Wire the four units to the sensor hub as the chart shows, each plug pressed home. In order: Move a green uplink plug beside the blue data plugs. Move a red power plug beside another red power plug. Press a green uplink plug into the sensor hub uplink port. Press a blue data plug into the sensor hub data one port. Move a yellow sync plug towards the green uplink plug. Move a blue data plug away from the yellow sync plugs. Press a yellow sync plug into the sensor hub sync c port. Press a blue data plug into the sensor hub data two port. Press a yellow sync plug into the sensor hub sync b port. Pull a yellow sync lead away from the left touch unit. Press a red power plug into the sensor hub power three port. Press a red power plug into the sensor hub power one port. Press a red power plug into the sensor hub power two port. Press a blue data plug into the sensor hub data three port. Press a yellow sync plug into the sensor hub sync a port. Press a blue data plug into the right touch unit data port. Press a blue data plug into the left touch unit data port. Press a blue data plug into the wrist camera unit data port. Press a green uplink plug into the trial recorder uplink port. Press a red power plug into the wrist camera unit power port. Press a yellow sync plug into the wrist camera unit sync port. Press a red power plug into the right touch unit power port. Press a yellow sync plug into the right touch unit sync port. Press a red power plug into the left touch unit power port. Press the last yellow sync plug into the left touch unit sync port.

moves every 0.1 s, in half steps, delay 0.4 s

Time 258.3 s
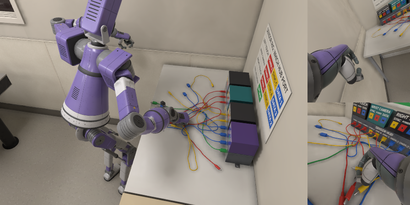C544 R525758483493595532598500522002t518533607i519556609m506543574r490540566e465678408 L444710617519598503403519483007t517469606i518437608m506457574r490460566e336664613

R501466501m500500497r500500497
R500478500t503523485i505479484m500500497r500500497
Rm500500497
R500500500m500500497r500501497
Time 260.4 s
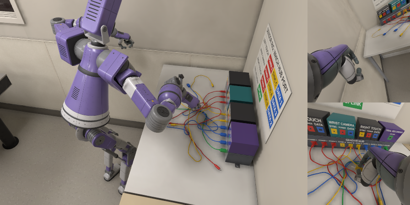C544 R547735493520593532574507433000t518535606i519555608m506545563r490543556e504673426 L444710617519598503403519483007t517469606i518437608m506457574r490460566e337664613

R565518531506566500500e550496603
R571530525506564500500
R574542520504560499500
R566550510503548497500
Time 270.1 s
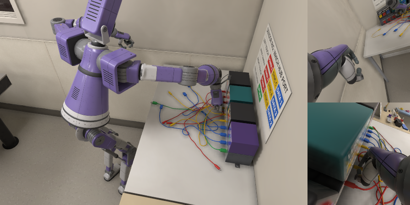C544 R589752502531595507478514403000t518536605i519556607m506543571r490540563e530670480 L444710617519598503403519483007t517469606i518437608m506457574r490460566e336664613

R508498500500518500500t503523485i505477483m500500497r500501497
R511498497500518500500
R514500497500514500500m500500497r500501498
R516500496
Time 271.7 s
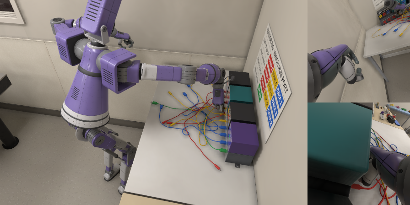C544 R591751501532595503466514407000t515537606i518557609m507545563r490543556e530672485 L444710617519598503403519483007t517469606i518437608m506457574r490460566e337664613

R483468503494500500500t500496500r500499503
R472454506490502499500t500499499i500501500e503466489
R456444510487502499500i500499500
R448438513484500501500
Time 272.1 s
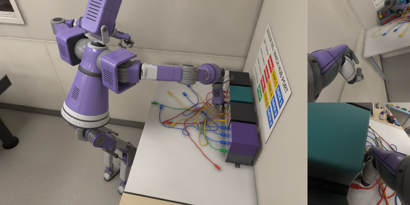C544 R590750502532595503466514407007t518531607i518563607m507543573r490541564e530671483 L444710617519598503403519483007t517469606i518437608m506457574r490460566e337664613

R448444510483500503500t500501500
R456456510486500503500
R476478504
R492492503
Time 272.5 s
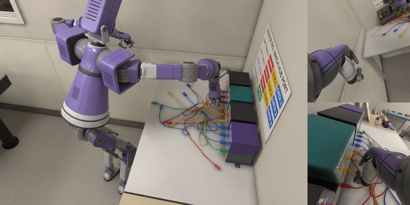C544 R582739503533594495466507406008t518530606i518564608m507543574r490540566e530664480 L444711617519598502403519483007t517469606i518437608m506457574r490460566e337664613

hold
hold
R497500503499488501500t499495500i499504500
R493502504499474501500
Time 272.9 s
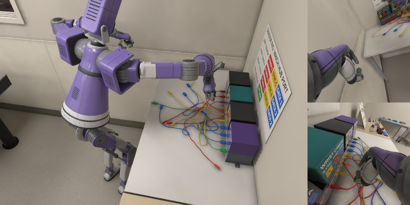C544 R576733504532594489466501406007t518531607i518564608m507543574r490540566e530661479 L444711617519598502403519483007t517469606i518437608m506457574r490460566e336664613

R484502510500460500500
R477502517501448501500i500501500
R472504523501442501500
R469506526500440500500
R466504528500438500500
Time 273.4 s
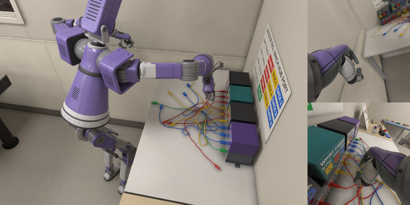C544 R575733505532594492477500403013t517527606i517567608m507543574r490540566e530660475 L444710617519598503403519483007t517469606i518437608m506457574r490460566e336664613

R466504528500438500500
R466504528501438501500
R466504528501438501500
R466504528500438500500
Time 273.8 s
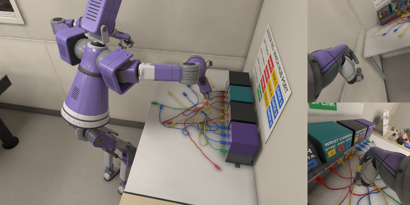C544 R569734511533594506519500402014t517526606i517568608m507543574r490540566e529660467 L444710617519598502403519483007t517469606i518437608m506457574r490460566e336664613

R466504528500440500500
R465504530501440501500
R466502531501440501500
R466504531500438500500
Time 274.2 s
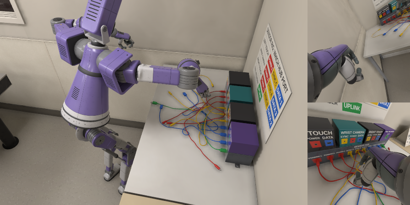C544 R563734516527595518556500417014t517526607i517568608m507543574r490540566e527660461 L444710617519598502403519483007t517469606i518437608m506457574r490460566e336664613

R468504530500438500500
R469506528501438501500
R469510528501438501500
R469516526501440501500
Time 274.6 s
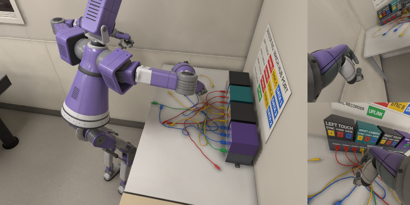C544 R555735523516595528586500448014t517526607i517568608m507543574r490540566e524661453 L444710617519598503403519483007t517469606i518437608m506457574r490460566e336664613

R472520526501440501500
R477526523500446500500
R483532517500456500500
R490534510501468501500
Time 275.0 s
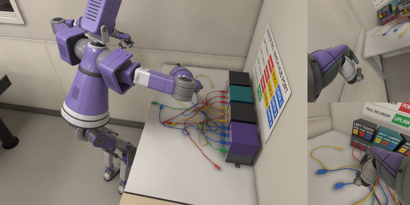C544 R548736530503595532600500491014t517526607i517568608m507543574r490540566e521663446 L444710617519598503403519483007t517469606i518437608m506457574r490460566e336664613

R496532504501480501500e499512501
R499520501501490501500
R499508499500496500500
hold
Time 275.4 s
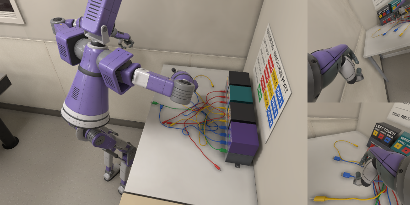C544 R542742534489595530595501532014t517526607i517568608m507543574r490540566e519665444 L444710617519598503403519483007t517469606i518437608m506457574r490460566e336664613

R500500500
hold
R499508507
R494514514500498500500
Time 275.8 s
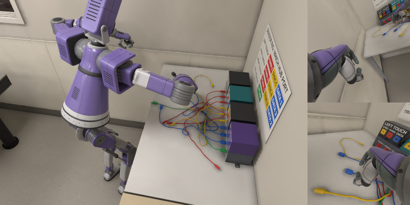C544 R542746535487595530592501538014t517526607i517568608m507543574r490540566e519666444 L444710617519598503403519483007t517469606i518437608m506457574r490460566e336664613

R492524523
R489532525501496499500
R492538523
R493538516
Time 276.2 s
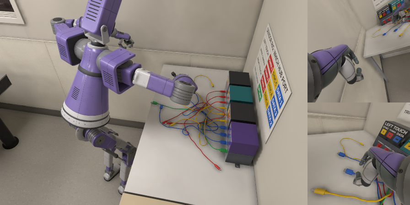C544 R541747536487595529592501539014t517526607i517568608m507543574r490540566e520666446 L444710617519598503403519483007t517469606i518437608m506457574r490460566e336664613

R496532510e504524516
R499526504e497530503
R500518500e496522496
R500510500e497512497
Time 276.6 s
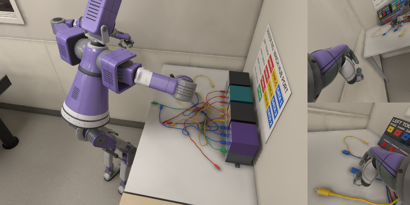C544 R540753540487595530592500540014t517526607i517568608m507543574r490540566e523668451 L444710617519598503403519483007t517469606i518437608m506457574r490460566e336664613

R500504500e499506499
hold
hold
Rt501505500i501495500
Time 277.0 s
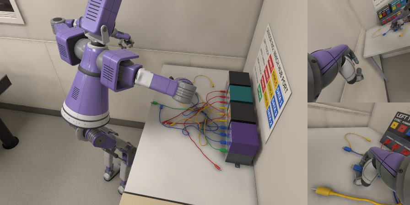C544 R539758541487595530592500540014t517526607i517568608m507543574r490540566e523673453 L444711617519598503403519483007t517469606i518437608m506457574r490460566e336664613

hold
Ri500495500
Rt500502500i500495500
Ri500495500
Rt500502500i501495500
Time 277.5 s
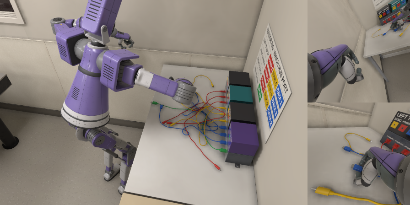C544 R539759541487595530592500540013t517527606i517567608m507543574r490540566e523674453 L444710617519598503403519483007t517469606i518437608m506457574r490460566e336664613

Rt500502498i501496498
Rt501512494i502489493m500500497r500500497
Rt502520488i504482486
Rt503522487i505480485m500500497r500500497
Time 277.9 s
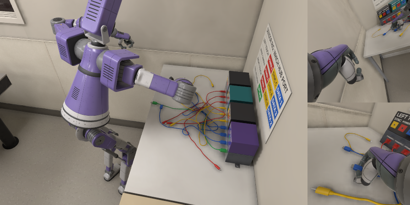C544 R539759541487595530592500540006t518531607i518560608m507543574r490540566e523674453 L444710617519598503403519483007t517469606i518437608m506457574r490460566e336664613

Rt502524486i505477484m500500497r500500497
Rt502524486m500500497
Rm500500497r500500497
Rm500500497r500501497
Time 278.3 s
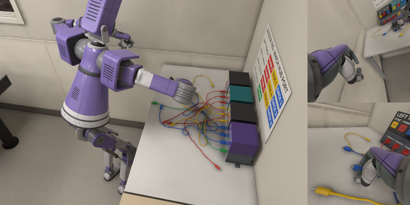C544 R539759541487595530592500540005t518532606i518560608m507543572r490540564e523674453 L444710617519598503403519483007t517469606i518437608m506457574r490460566e336664613

R500496500
R499486501m500500497r500501497
R500466500500502500500
R501440496500508500500
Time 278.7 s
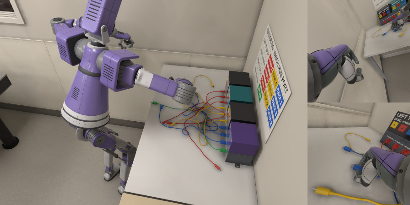C544 R539759541487595530592500540004t519532607i518559608m507543568r490540561e523674452 L444710617519598503403519483007t517469606i518437608m506457574r490460566e336664613

R504422482501522501500t502524484m500501498r500501499
R510418462501542501500
R515432442501556501500
R518454428503560500500
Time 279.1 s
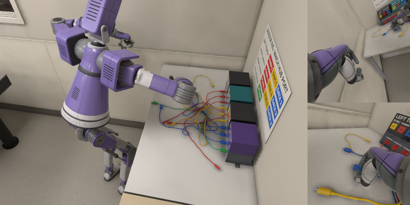C544 R539755541487595530592500540004t519532607i519559609m507543565r490541557e523673451 L444711617519598503403519483007t517469606i518437608m506457574r490460566e336664613

R522472418501562499500
R524484411500564500500
R524490411500564500500
R525492409500564500500
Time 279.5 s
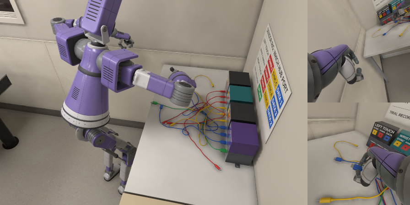C544 R542739532497594534600500509004t519533607i518560609m507544563r490542556e518667441 L444710617519598503403519483007t517469606i518437608m506457574r490460566e336664613

R525490407501564499500
R527490408501564499500
R527488408501564499500
R527486408500564500500
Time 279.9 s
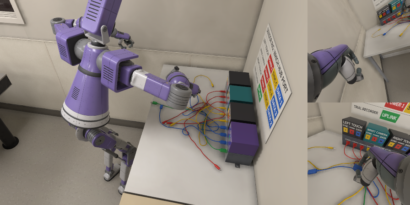C544 R546735517510594534596500471004t519533607i518560609m507544563r490542556e515665437 L444710617519598503403519483007t517469606i518437608m506457574r490460566e336664613

R525484409499562499500
R528484412499562499500
R531486412500564497500e491502489
R534486412500564497500e494504492
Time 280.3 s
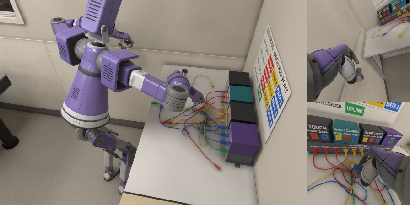C544 R552733497525593527573501432004t519533607i518560609m507544563r490542556e511663432 L444710617519598503403519483007t517469606i518437608m506457574r490460566e336664613

R537488415499562499500e500502497
R541490419500560500500e507500504
R544502433500552500500e513504513
R544510448499542499500
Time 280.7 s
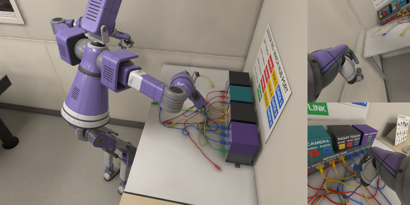C544 R558729478535593514536500407004t519533607i518560609m507544563r490542556e508662429 L444710617519598503403519483007t517469606i518437608m506457574r490460566e336664613

R540512466499530499500
R531510480499520499500
R518508493
hold
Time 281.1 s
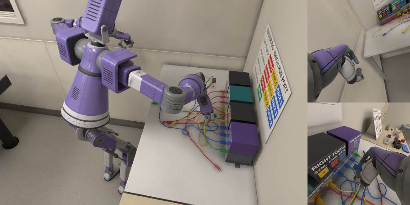C544 R567728461538592498494501400004t519533607i518560609m507544563r490542556e509663430 L444711617519598503403519483007t517469606i518437608m506457574r490460566e336664613

R501502499
hold
hold
hold
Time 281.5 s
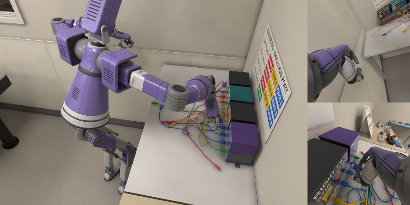C544 R573730456538592492478500402004t519533607i518560609m507544563r490542556e512664434 L444710617519598503403519483007t517469606i518437608m506457574r490460566e336664613

R506500497499496504500t501523485i505477482m500501499r500501499
R513500496497492508500
R516500496497490511500
R516500496496492510500
R513498499497494506500
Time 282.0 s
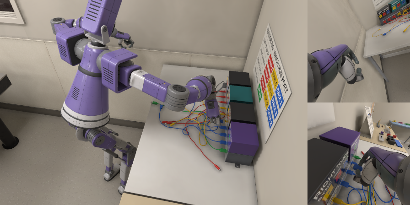C544 R573730456538592492479500402004t519533607i518560609m507544563r490542556e512664434 L444710617519598503403519483007t517469606i518437608m506457574r490460566e336664613

R510498499
R508500497
R508500497500502500500
R510500499500512500500
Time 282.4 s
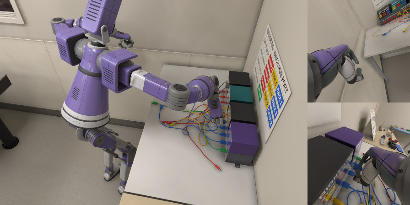C544 R576731455532594491485496401005t519533607i518560609m507545562r490543555e514664435 L444710617519598503403519483007t517469606i518437608m506457574r490460566e336664613

R508498500500520500500
R507498499500516500500
hold
hold
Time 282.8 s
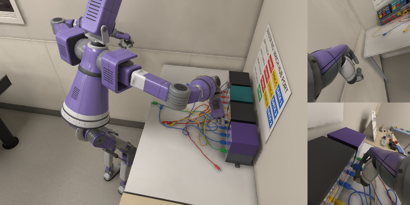C544 R578730454531595491484496401005t519533607i518560609m507545562r490543555e514664436 L444710617519598503403519483007t517469606i518437608m506457574r490460566e336664613

hold
hold
R508500497500516500500
R513498496500526500500
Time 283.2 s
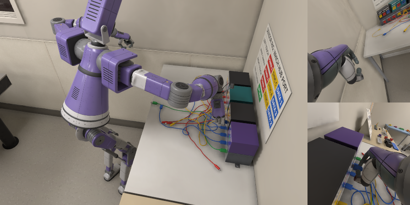C544 R578730454530595489475496403005t518533607i518560609m507545562r490543555e516665439 L444710617519598503403519483007t517469606i518437608m506457574r490460566e336664613

R516498496499522499500
R517500494
R518500493
R520500491501502499500
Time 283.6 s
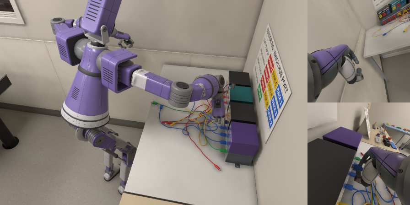C544 R579730454529595486467496406005t516533607i518560609m507545562r490543555e518665442 L443710617519598503403519483007t517469606i518437608m506457574r490460566e336664613

hold
hold
hold
hold
